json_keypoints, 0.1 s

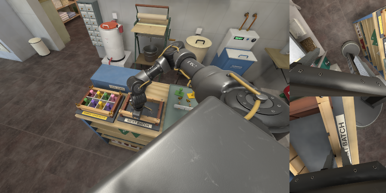R 410 -215 933, 2 2 -100, -63 78 0, 20. L 413 481 1359, 0 0 -100, 0 -100 0, 110. Base. Head -36 53. Camera 109 -44 1606, 49 -36 -80, -59 -81 0
{"right": {"points": [407.8, -216.5, 1053.2, 422.4, -230.3, 933.2, 397.2, -198.9, 933.3]}, "left": {"points": [413.3, 480.8, 1479.0, 413.3, 415.8, 1359.0, 413.3, 545.8, 1359.0]}, "base": [0.0, 0.0, 0.000], "head": [-0.631, 0.921]}

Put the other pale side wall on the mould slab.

{"right": {"points": [409.4, -213.0, 1053.6, 418.2, -219.5, 933.7, 405.6, -203.8, 933.6]}, "left": {"points": [414.3, 481.0, 1478.6, 414.2, 415.9, 1358.6, 414.3, 545.9, 1358.6]}}
